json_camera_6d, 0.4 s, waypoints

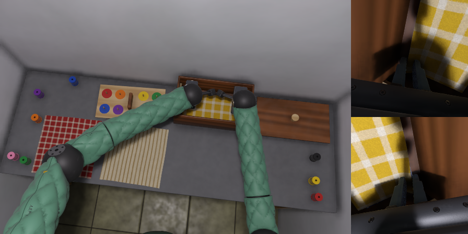R 260 -74 1339, 4 -8 100, 11 -99 -9, 14. L 65 -99 1344, 4 -9 100, -11 99 9, 14. Camera 1288, 1 -30 -95
{"right": {"position": [0.260, -0.074, 1.339], "rotation": [-0.993, -0.118, 0.029, 0.115, -0.990, -0.086], "gripper": 0.014}, "left": {"position": [0.065, -0.099, 1.344], "rotation": [0.993, 0.116, -0.032, -0.113, 0.989, 0.090], "gripper": 0.014}}

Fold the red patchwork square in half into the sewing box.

{"right": {"position": [0.256, -0.079, 1.216], "rotation": [-0.993, -0.118, 0.031, 0.120, -0.991, 0.053], "gripper": 0.014}, "left": {"position": [0.062, -0.102, 1.222], "rotation": [0.993, 0.116, -0.032, -0.117, 0.992, -0.047], "gripper": 0.014}}
